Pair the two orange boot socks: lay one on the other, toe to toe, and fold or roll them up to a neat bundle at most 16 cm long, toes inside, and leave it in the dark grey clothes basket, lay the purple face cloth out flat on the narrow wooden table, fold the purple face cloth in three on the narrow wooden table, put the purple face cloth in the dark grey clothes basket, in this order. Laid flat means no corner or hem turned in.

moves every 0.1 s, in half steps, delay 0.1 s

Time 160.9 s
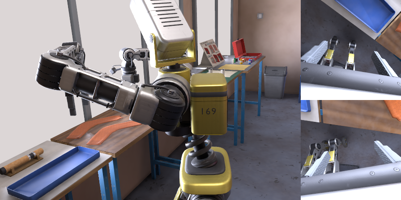C517 R472600583500600500517500599110e538553610 L430583506500600500516500599110e438532435

hold
B500500498
B500500493
B500500486
B500500479
B500500472
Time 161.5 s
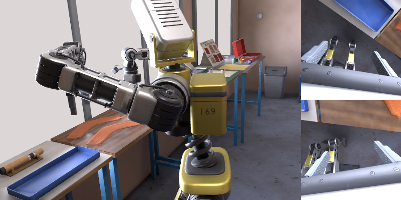C517 R476600585500600500520500598110e543553610 L431583510500600500520500598110e436532438

R502500500 B500500465
L500500502 B500500459
B500500453
B500500447
L502500500 B500500442
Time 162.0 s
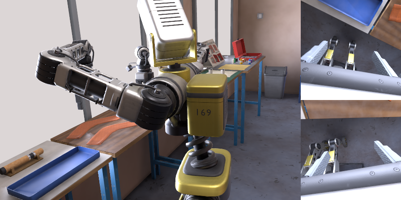C517 R494600592500600500536500593110e564553605 L437583526500600500536500593110e430532454

R502500502 B500500437
B500500433
B500500428
B500500425
B500500422
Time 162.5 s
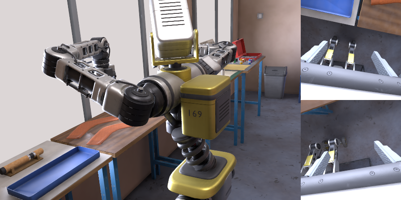C517 R524600597500600500559500581110e595552591 L452583547500600500559500581110e427532480

B500500420
B500500418
B500500416
B500500416
B500500416
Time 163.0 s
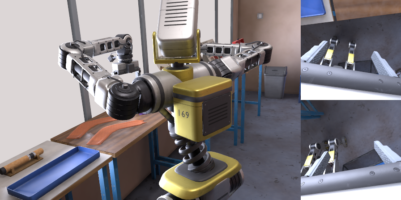C517 R556600593500600500579500561110e621552571 L474583566500600500579500561110e430532505

B500500416
B500500417
L502500500 B500500420
B500500422
L500500500 B500500425
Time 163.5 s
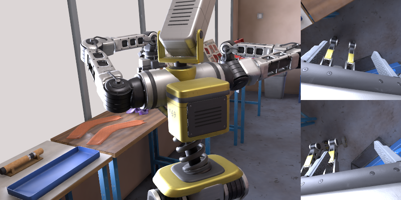C517 R593600577500600500595500531110e647552531 L506583579500600500595500531110e446532539

B500500428
B500500432
B500500436
B500500441
B500500447
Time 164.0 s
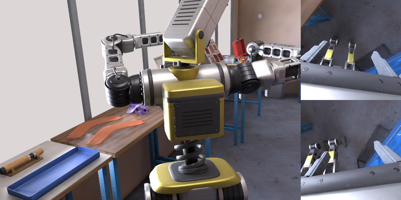C517 R615600558500600500600500506110e656552499 L531583581500600500600500507110e463532558

L498500500 B500500453
R498500500 B500500458
B500500464
B500500471
R500500502 B500500479
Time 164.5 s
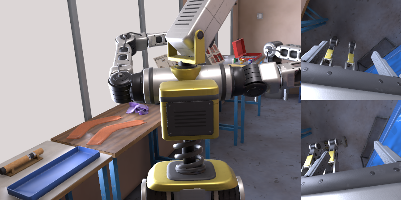C517 R625600544500600500600500491110e657552480 L546583580500600500600500492110e475532566

B500500485
L498500502 B500500492
B502500498
B507500500
B515500500
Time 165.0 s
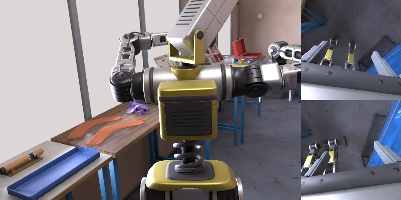C517 R627600542500600500599500488110e658553478 L548583580500600500599500489110e477532569

B524500500
B532500500
B539500500
B546500500
B552500500
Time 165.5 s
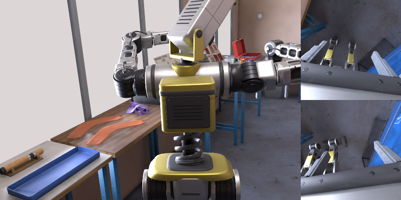C517 R629600560500600500599500488110e660553496 L550583598500600500599500489110e479532587

B557500500
B561500500
B565500500
B568500500
B570500500
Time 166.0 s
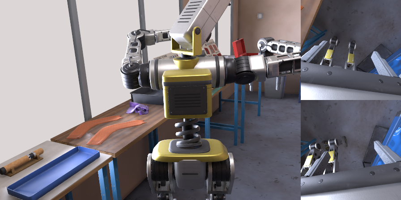C517 R633600594500600500599500488110e664553530 L554583632500600500599500489110e483532621

B571500500
B570500500
B569500500
B568500500
B565500500
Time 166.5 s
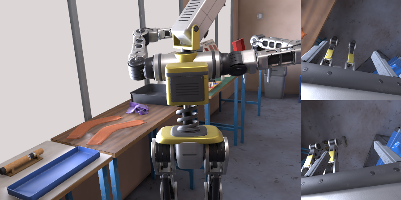C517 R637600632500600500599500488110e668553567 L559583670500600500599500489110e488532659

B561500500
B556500500
B550500500
B544500500
B538500500
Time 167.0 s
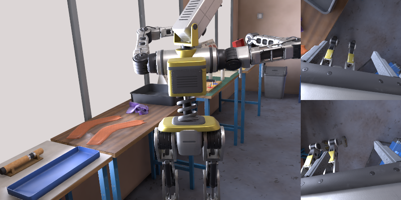C517 R641600662500600500599500488110e671553597 L562583700500600500599500489110e491532688

B531500500
B523500500
B515500500
hold
B501500503
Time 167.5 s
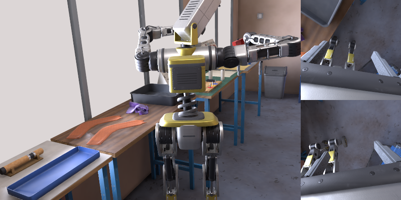C517 R642600673500600500599500488110e673553608 L564583711500600500599500489110e492532699

B500500510
B500500519
B500500528
R498500502 L498500500 B500500536
B501500543
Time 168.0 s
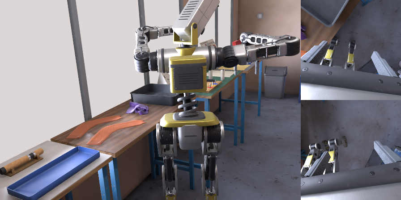C517 R637600680500600500600500497110e673553618 L555583712500600500600500497110e485532695

B501500550
B500500556
B500500562
B500500568
R498500502 L498500500 B500500573
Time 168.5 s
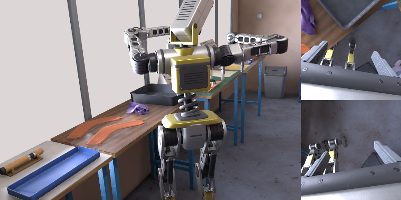C517 R619600700500600500598500519110e668553647 L533583712500600500598500519110e468532680

B500500576
B500500579
L500500500 B500500581
B500500582
B500500583
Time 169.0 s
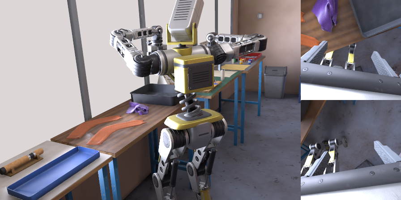C517 R589600719500600500588500547110e652554683 L503583705500600500588500547110e451532655

B500500582
B500500580
B500500577
B500500574
B500500571
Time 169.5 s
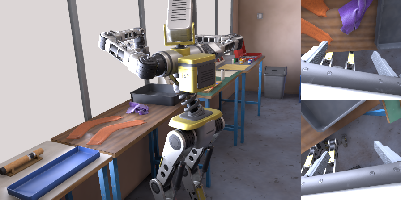C517 R556600728500600500570500571110e626554712 L478583689500600500570500571110e443532626

B500500566
B500500560
B500500553
R502500500 B500500546
B500500539
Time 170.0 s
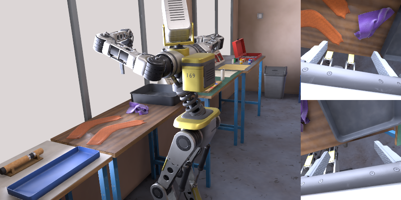C517 R530600728500600500553500585110e602554728 L462583673500600500553500585110e442532604

L502500502 B500500531
B500500523
B500500515
R502500500
hold
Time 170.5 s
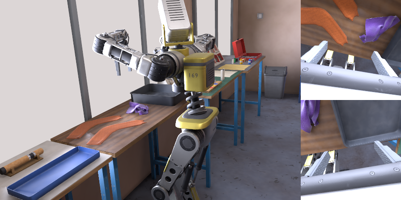C517 R522600726500600500547500589110e593554732 L458583667500600500546500589110e443532596

hold
hold
hold
R500504500 L500504500
R500514500e500514500 L500514500e500514500
R500530500e500532500 L500530500e500532500
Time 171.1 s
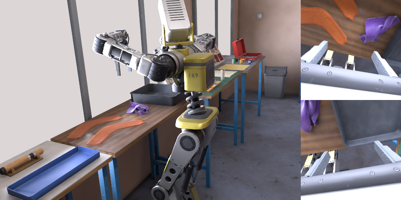C517 R522601726500600500547500588110e593554732 L458584667500600500546500589110e443534596

R500544500e500542500 L500544500e500544500
R500552500e502542500 L500552500e498548500
R500548500e502540500 L500550500e498544500
R500542500e500538500 L500542500e500540500
R500540500e500540500 L500538500e500540500
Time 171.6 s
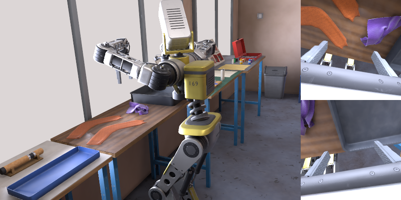C517 R522614726500600500547500588110e594565731 L458597667500600500546500589110e443546596

R500540500e500540500 L500538500e500540500
R500536500e500540500 L500536500e500538500
R500526500e498542502 L500526500e502532500
Re498526502 L500512500e504518500
L500502500
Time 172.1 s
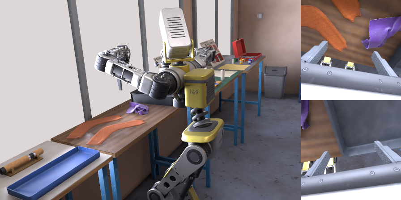C517 R522621726500600500547500588110e593575732 L458605667500600500546500589110e443554596

hold
hold
hold
R473508481500506500492 L477514479500496500492
R445516462500514500483e413614542 L453524457500494500483
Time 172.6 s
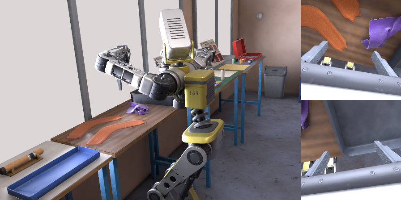C517 R520622725500600500548500588102e590579734 L457606665500600500546500589102e442555595

R427520452500518500500e383622537 L436532442500492500500
R421518448500520500492e375584523 L434534438500490500492
R418518444500520500500e378546513 L432536436500490500500
R414522444500522500492e390516507 L428536434500490500492
R414522442500522500500e396504501 L428538432500490500500
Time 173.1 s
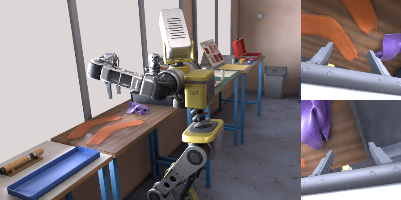C517 R498627711500600500564500577077e559599740 L438615649500600501538500593077e435561576

R416522442500522500492e400492495 L428538432498490500492
R418522444500520502500e410478492 L430538436498490500500
R419520448500520502493e416470488 L434538438500490500493
R423520450498518502500e419472480 L436536440500490500500
R425522450498518502494e423488474 L438538442500492500494
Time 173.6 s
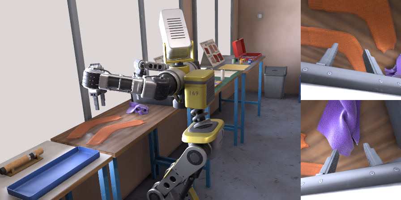C517 R476633696501600500577499564062e533594736 L420625631500600500529500596062e433567560

R425522452500518502500 L438538442500492500500
R425522450500518500493 L438540440500492502493
R427522450498518502500 L438540442500492502500
R429524452498516502493 L439538446500492500493
R435522456500516502500 L445536448498492500500
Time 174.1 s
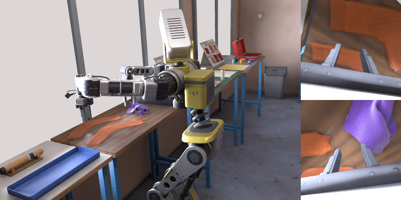C517 R456639682501600500587499550042e513596725 L403636615500600500522499598042e434574551

R439520460500514502494 L449534453498492500494
R447516465500512502500 L455530459500494502500
R457514471500510500500 L465524467500496502500
R476508483500506500500 L480512481500498500500
R492502496 L492504494500498500500
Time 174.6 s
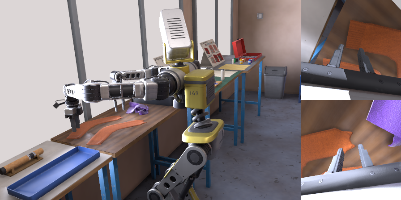C517 R444643674501600501591499541036e502597715 L392643605500600500517500599036e434578548

hold
hold
R498534500498498502500 L502534500
R498564500 L504564500e498520504
R500560500 L504560500e498514506
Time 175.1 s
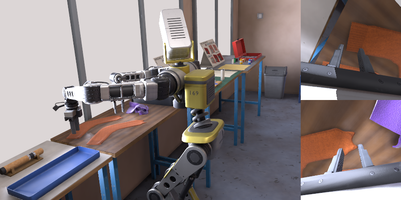C517 R444650674500600500591500541036e503600715 L393650605500600500516500599036e434580548

R500534500 L502534500e500512500
R496514498 L502514504e498506506
R492506496500500500489 L502506510500498500489
R488506496 L502506514
R488506496500500498490 L502506512500500500487
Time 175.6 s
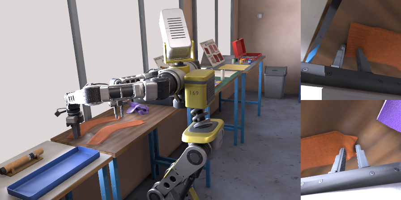C517 R442654673499600499591501541025e502601713 L393654607499600500515500599025e434581550

R488506494 L504506512
R490506496500500500493 L504506510500500498493
R492506496500500500493 L504506508498500498493
R496506498500500500495 L502506504498500500495
hold
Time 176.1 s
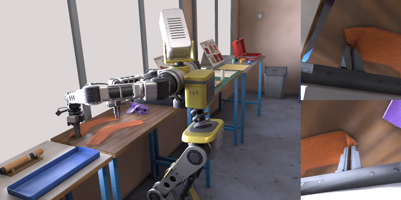C517 R440654672499600499591501541003e501601712 L393654609499600500515500599003e433581552

hold
R498506500500500498500 L500506502500502498500
hold
hold
hold
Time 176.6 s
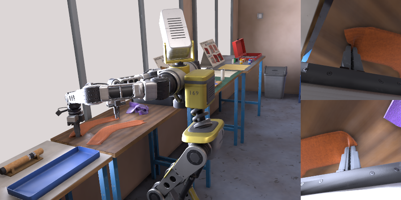C517 R440654672499600499591501541003e500601711 L393654610500600500516500599003e433581552

R502476502 L500476498
R504444502 L502446498
R506422500 L502422500
R508418500500502500500 L504416502500502500500
R510420500500504500500 L504418504500504500500
